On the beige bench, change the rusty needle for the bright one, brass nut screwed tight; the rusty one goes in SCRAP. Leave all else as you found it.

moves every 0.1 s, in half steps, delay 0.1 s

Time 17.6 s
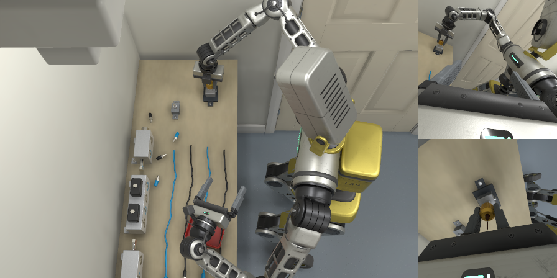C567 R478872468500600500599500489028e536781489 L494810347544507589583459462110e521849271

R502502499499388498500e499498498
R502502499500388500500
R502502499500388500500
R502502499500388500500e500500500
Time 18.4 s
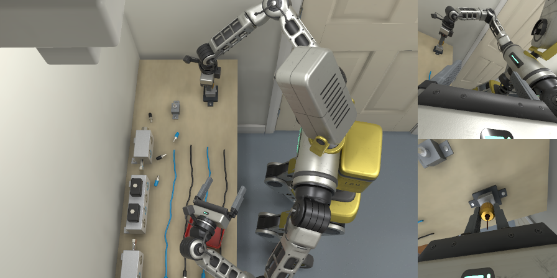C567 R477872468500600500511500599028e537782489 L494810347544507589583459462110e521849271

hold
hold
R500496500500512500513
R500498500500530500500
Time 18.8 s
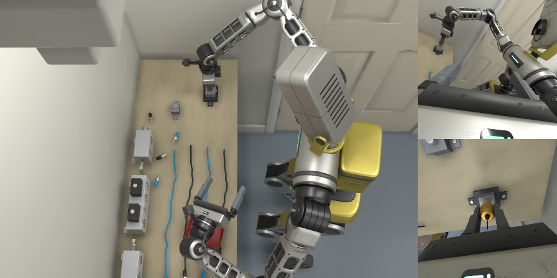C567 R477872468500600500499500600028e537782489 L494810347544507589583459462110e521849271

R500500500500564500500
R500502500499594498500
R500500500499608498500
R500500500500610500500
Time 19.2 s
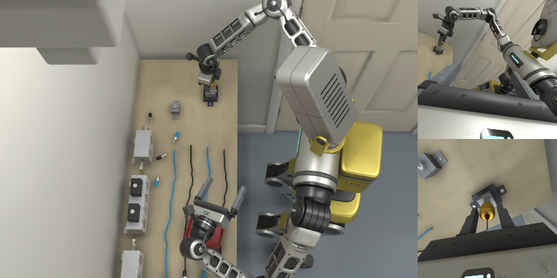C567 R478872468500600500542500591041e536780488 L494810347544507589583459462110e521849271

R500500500500612500500
R500500500500612500500
R500500500502610499500e492486489
R502500499502610499500
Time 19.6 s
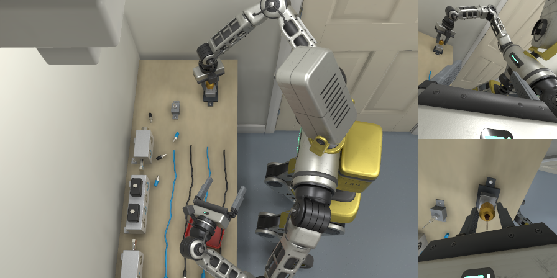C567 R477872468500600500596500529041e534776485 L494810347544507589583459462110e521849271

R500500500500612500500
R500500500500612500500e499496496
R500500500500610500500e504506505
R500502500500610500500e502504503
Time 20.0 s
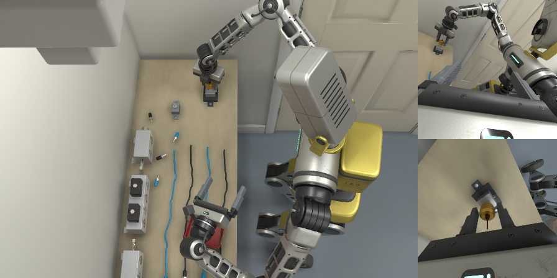C567 R478872468500600500586500449041e533774483 L494810347544507589583459462110e521849271

R500500500500612500500e500500500
R500500500500612500500e499498498
R500500500500610500500e500500500
R500500500500610500500e499498498
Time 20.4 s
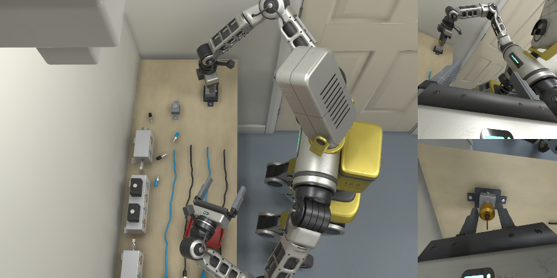C567 R478872468500600500520500402041e533774483 L494810347544507589583459462110e521849271

R500500500500612500500e500500500
R500500500500612500500e499498498
R500500500499612498500e500506503
R500500500499610498500e500500500
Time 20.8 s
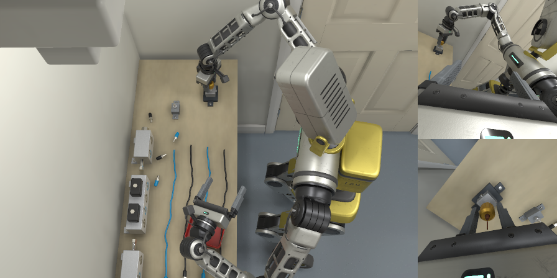C567 R478872468500600500440500420041e533774483 L494810347544507589583459462110e521849271

R500500500502610499500e501502502
R500498500502612499500
R500500500500612500500e500500500
R500500500500610500500e500500500
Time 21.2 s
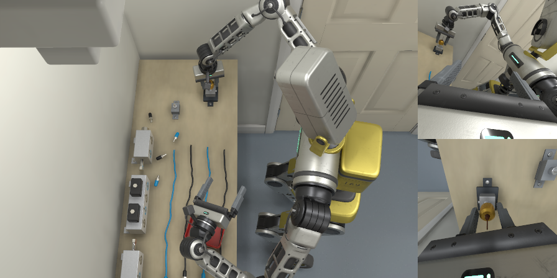C567 R478872468500600500400500490041e533774483 L494810347544507589583459462110e521849271

R502502499500610500500
R500500500500604500460
R500498500500572500500
R498500501500526500500
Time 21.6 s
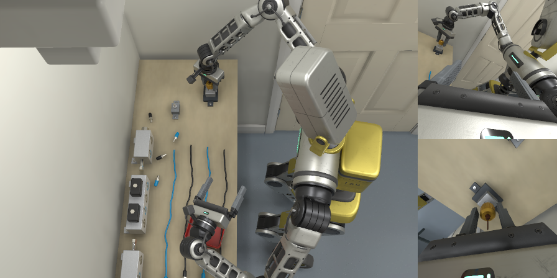C567 R478872467500600500424500565033e532771481 L494810347544507589583459462110e521849271

R502500499500464500500e505512511
R502500499500414500500
R502500499499392498500
R500500500500388500500
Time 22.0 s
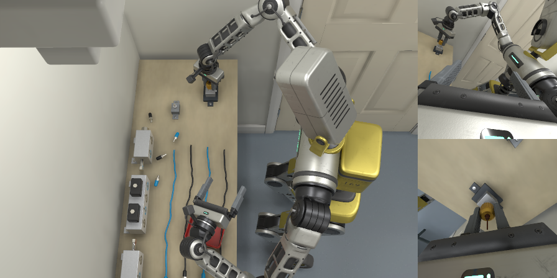C567 R478872468500600500414500551029e533773482 L494810347544507589583459462110e521849271

R500500500500390500500
R500500500500390500500e510520517
R500500500500388500500
R500500500500388500500
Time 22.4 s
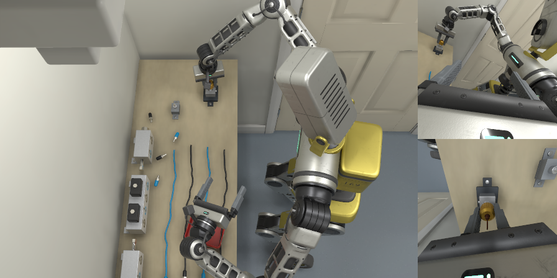C567 R478872468500600500405500470029e535777486 L494810347544507589583459462110e521849271

R500500500500388500500
R500500500500388500500e509518513
R500500500500388500500
R500500500498388501500
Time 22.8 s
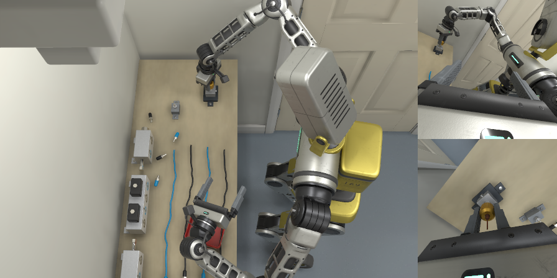C567 R478872468500600500459500409029e536780488 L494810347544507589583459462110e521849271

R500500500498388501500e500498500
R500500500500388500500
R500500500498390501500
R500500500498390501500e503498500
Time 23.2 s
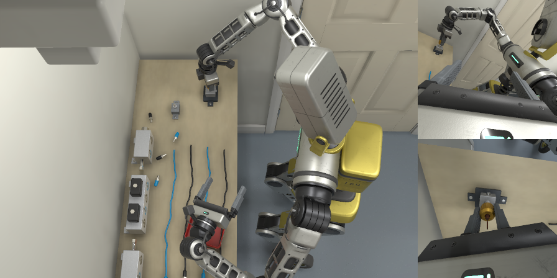C567 R478872468501600500540500408029e536781488 L494810347544507589583459462110e521848271

R500500500500388500500
R500500500500388500500
R500500500500388500500e500500500
R500500500500388500500
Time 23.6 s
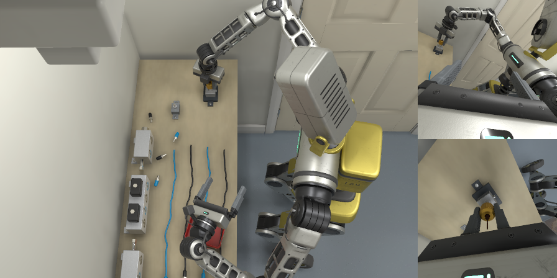C567 R478872468500600500595500468029e537781489 L494810347544507589583459462110e521849271

R500500500500388500500
R500500500500388500500e499496498
R502500499500388500500
R502502499500388500500
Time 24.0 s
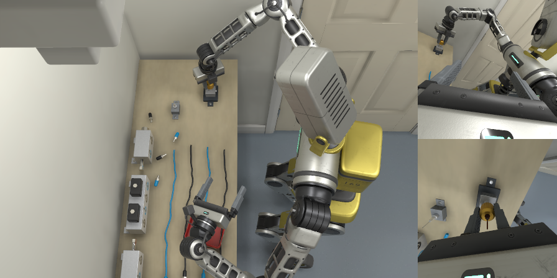C567 R478872468500600500587500549029e537781489 L494810347544507589583459462110e521848271

R502502499500388500500e499498498
R502500499500394500500
R500496500500420500500
R500494500499450498500
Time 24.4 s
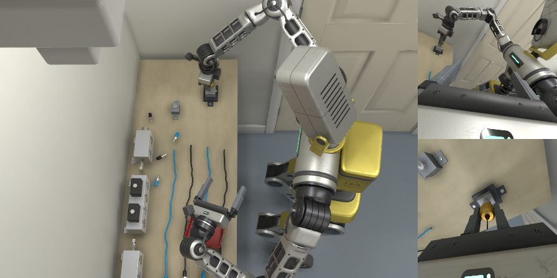C567 R478872468500600500523500597029e537781489 L494810347544507589583459462110e521849271

R500492500500476500500
R500492500500492500500
hold
hold
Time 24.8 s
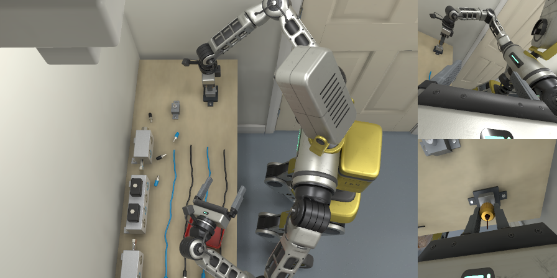C567 R478872468501600500499500600029e537782489 L494810347544507589583459462110e521849271

R500496500500512500512
R500498500500530500500
R502500499500564500500
R502504499500594500500
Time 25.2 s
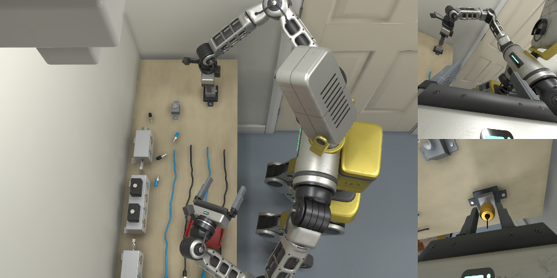C567 R477871468500600500510500600041e537781489 L494810347544507589583459462110e521848271

R500502500500608500500
R500500500500610500500
R500500500500610500500
R502500499499612498500
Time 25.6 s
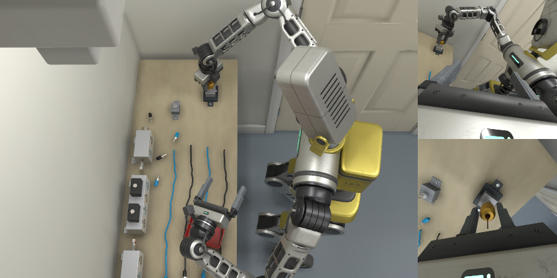C567 R477871468500600500575500566041e535778487 L494810347544507589583459462110e521848271

R500500500499612498500e496488491
R500500500500610500500
R500500500500610500500e495486489
R500500500500612500500e498496497
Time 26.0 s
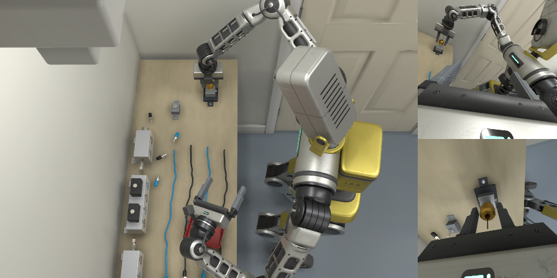C567 R478871468500600500599499488041e534775484 L494810347544507589583459462110e521849271

R501500502502612499500e499500498
R501502502502610499500e500502500
R500500500500610500500e499498498
R500500500500612500500e500500500
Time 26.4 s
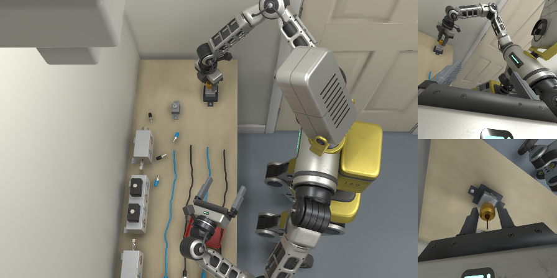C567 R478871468501600500558500418041e533774483 L494810347544507589583459462110e521849271

R500500500500612500500e499498498
R500500500500610500500e500500500
R500500500500610500500e502502503
R502500499500612500500e501502502
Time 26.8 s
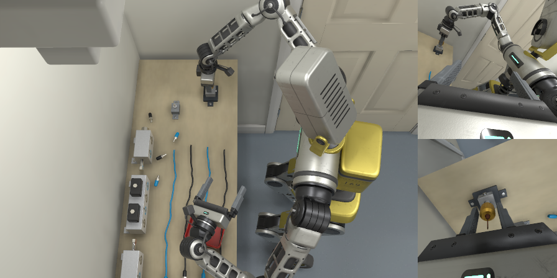C567 R478871468500600500478500402041e533774483 L494810347544507589583459462110e521849271

R502500499502612499500e500500500
R500500500502610499500e499500498
R498500501500610500500e500500500
R498500501500612500500e499498498
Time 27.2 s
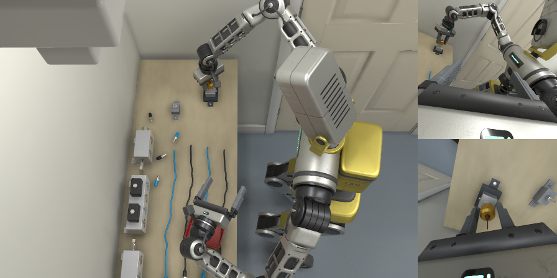C567 R478871467500600500413500450041e534774483 L494810347544507589583459462110e521849271

R500500500500612500500e500500500
R500500500500604500460e500500500
R500500500500570500500
R500500500500526500500
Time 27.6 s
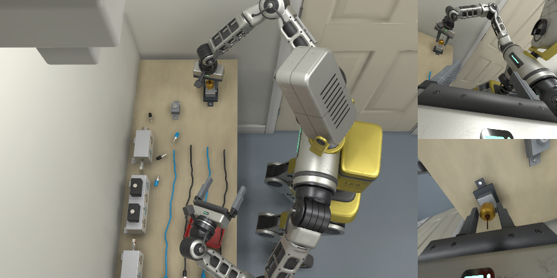C567 R478871468500600500404500530035e534774483 L494810347544507589583459462110e521849271

R500500500500466500500
R500500500500414500500
R500500500500392500500
R500500500500388500500e510522517
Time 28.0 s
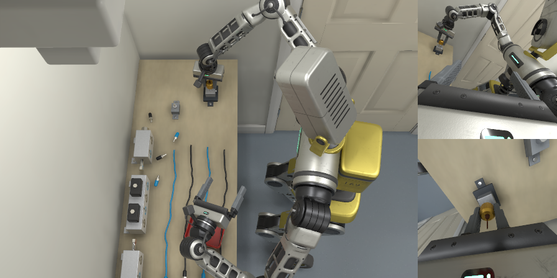C567 R478871468500600500401500511029e534775484 L494810347544507589583459462110e521849271

R500500500500388500500
R500500500500388500500
R500500500500388500500
R500500500500390500500e505518511 L500502503500500500460
